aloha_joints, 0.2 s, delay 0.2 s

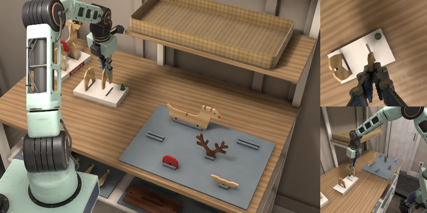R joints -20 40 -22 88 22 46 10, 632 58 982, 18 4 -98, -33 -94 -10, 5. Torso joints 395. Base. Camera -719 -496 2085, 72 18 -67, 25 -97 0
[-0.350, 0.691, -0.387, 1.534, 0.380, 0.797, 0.174, 0.04, 0.395, 0.000, 0.000, 0.000]

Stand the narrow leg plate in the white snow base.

[-0.241, 0.811, -0.280, 1.421, 0.408, 0.773, -0.029, 0.00, 0.395, 0.000, 0.000, 0.000]
